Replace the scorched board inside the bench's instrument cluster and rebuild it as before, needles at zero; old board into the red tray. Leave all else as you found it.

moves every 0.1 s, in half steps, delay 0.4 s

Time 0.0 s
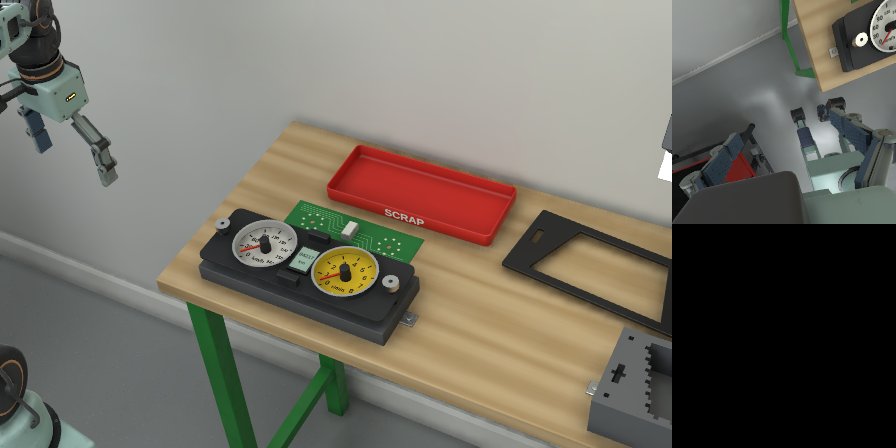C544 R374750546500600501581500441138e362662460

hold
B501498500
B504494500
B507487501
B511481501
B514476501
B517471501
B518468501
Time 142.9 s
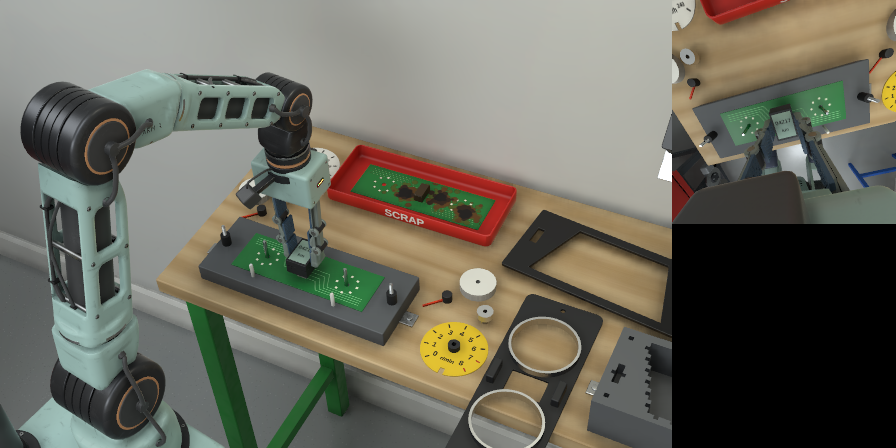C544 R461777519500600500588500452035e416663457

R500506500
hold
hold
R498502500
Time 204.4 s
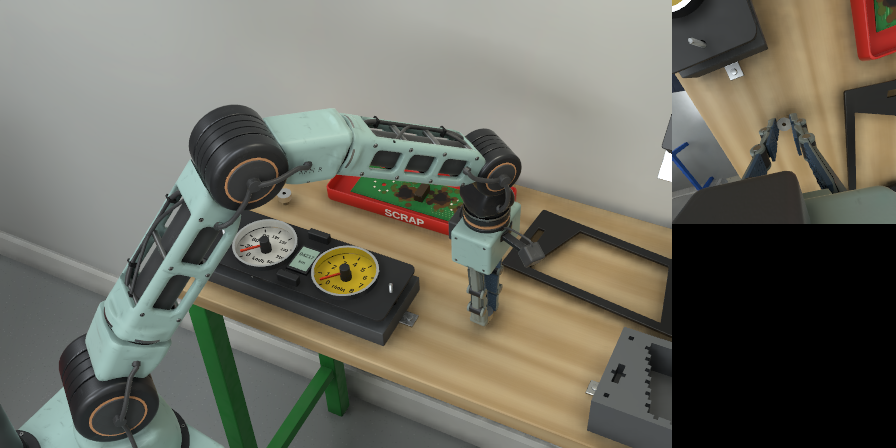C544 R527787495500600500554500584022e455680462

R426444511
R422454514
R415464515
R420474514
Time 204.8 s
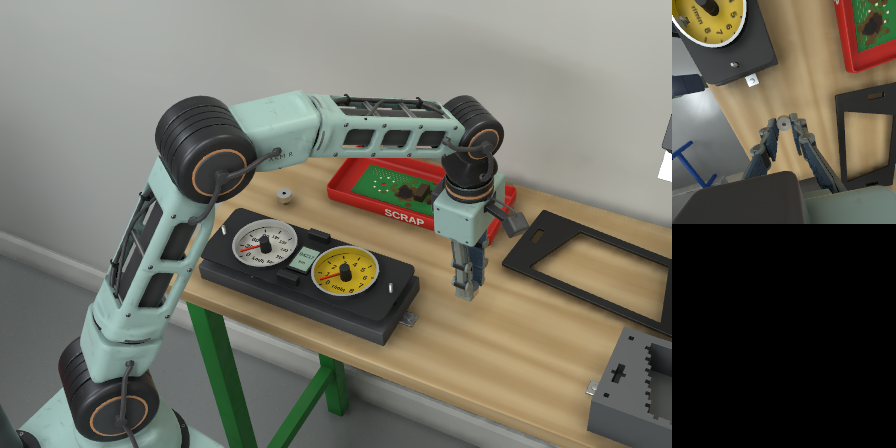C544 R520773497501600500554500584022e446673460

R438492508
R461508507
R481514504
R496508501
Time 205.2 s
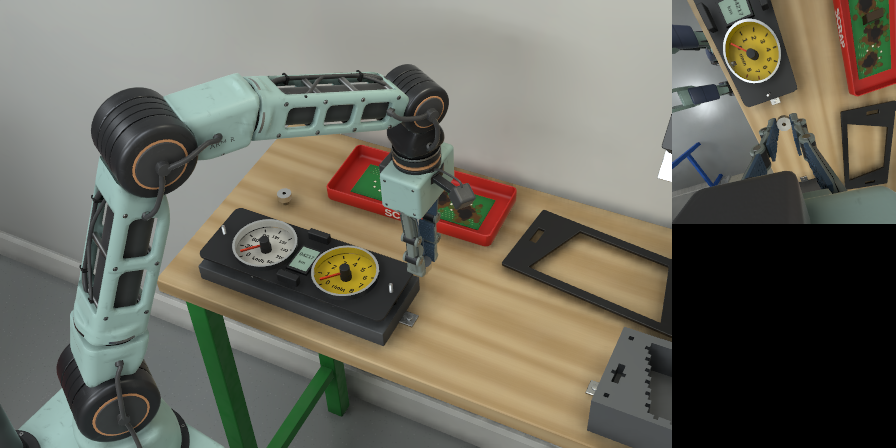C544 R501761500501600500554500584022e428665454

R500504500
hold
hold
hold
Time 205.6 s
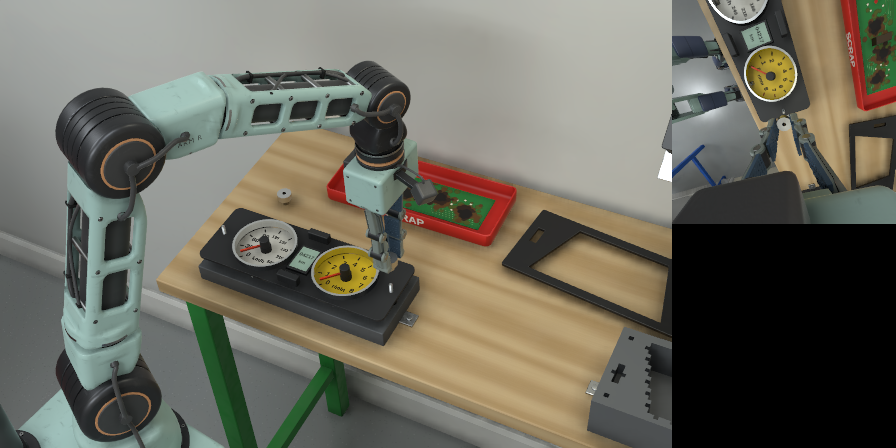C544 R493762501500600500554500584022e425664453

R502516500
R502530500
R500532500
R498526500
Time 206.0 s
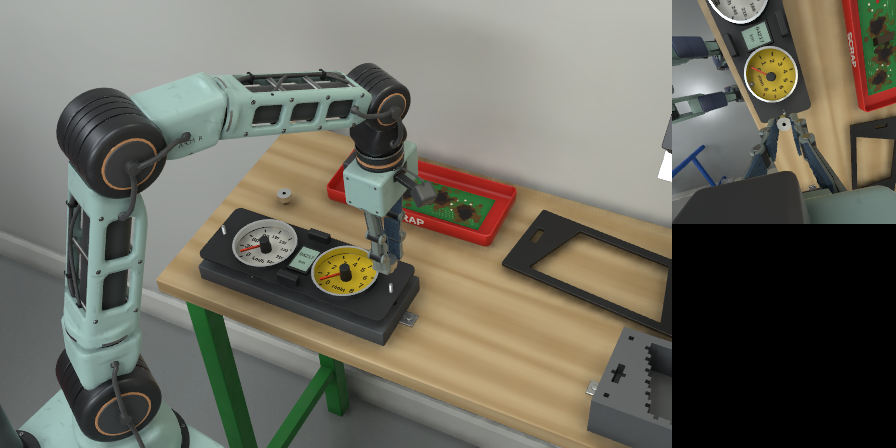C544 R493763501500600500554500584022e425664454

R500520500
R500514500
R500512500
R500514500
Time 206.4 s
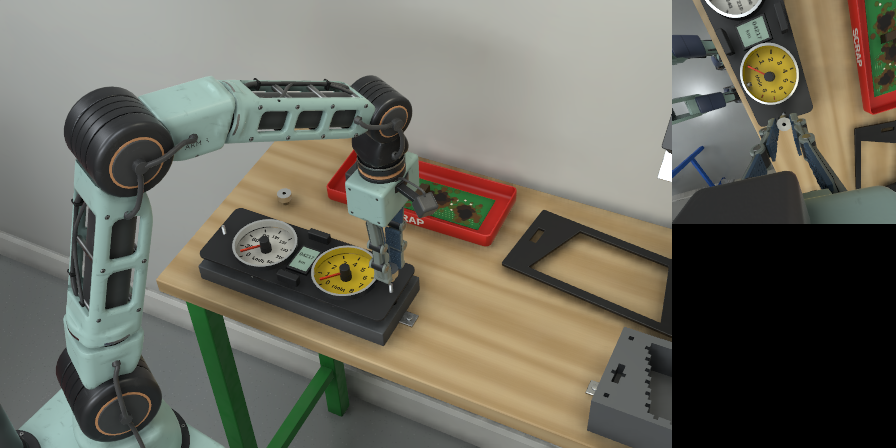C544 R493768501500600500554500584022e427665454

R500514500
R500510500
hold
hold
